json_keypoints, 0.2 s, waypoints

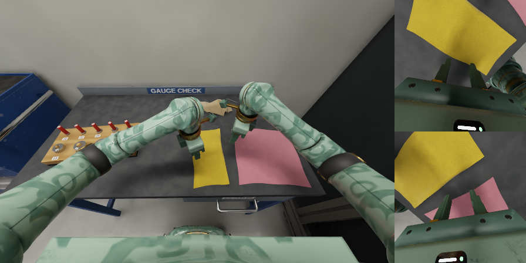R 475 -152 896, 3 10 -99, 94 -35 0, 43. L 406 8 895, 2 -10 -99, -94 -35 1, 43. Base. Head 0 52. Camera 151 0 1342, 62 0 -79, 0 -100 0
{"right": {"points": [471.2, -163.7, 1014.9, 445.4, -141.2, 895.6, 504.9, -163.5, 895.5]}, "left": {"points": [403.4, 20.3, 1013.9, 376.6, -2.4, 895.0, 435.2, 19.4, 894.0]}, "base": [0.0, 0.0, 0.000], "head": [-0.001, 0.906]}

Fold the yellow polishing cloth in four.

{"right": {"points": [445.8, -150.9, 1010.3, 415.4, -133.4, 891.3, 478.4, -140.5, 891.0]}, "left": {"points": [424.0, 27.5, 1009.1, 393.5, 10.0, 890.2, 455.7, 16.7, 889.7]}, "base": [-0.1, -0.1, 0.000]}
